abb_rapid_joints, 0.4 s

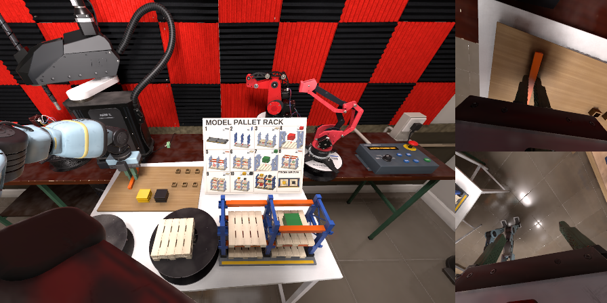R joints 111 87 -66 127 -77 107 -138, 338 -409 313, 0 -1 -100, 0 -100 1, 110. L joints 107 68 -118 61 106 -59 21, 457 632 25, -1 0 -100, 54 -84 0, 12. Torso joints 431. Base. Head 27 40. Camera 176 39 601, 68 35 -64, 45 -89 0
T_ROB_R: MoveAbsJ [111.0,86.9,-65.9,127.3,-77.2,107.0,-137.8], vmax, fine, tool0;
T_ROB_R: g_MoveTo 110.0;
T_ROB_L: MoveAbsJ [107.1,68.3,-118.1,60.8,106.0,-59.4,21.4], vmax, fine, tool0;
T_ROB_L: g_MoveTo 11.9;
Set_torso [431.3];
Set_base [0.0,0.0,0.0];
Set_head [26.9,40.0];

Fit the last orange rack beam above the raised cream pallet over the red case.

T_ROB_L: MoveAbsJ [116.7,75.7,-116.7,79.4,94.0,-66.6,28.5], vmax, fine, tool0;
T_ROB_L: g_MoveTo 7.9;
Set_base [0.0,0.3,0.0];
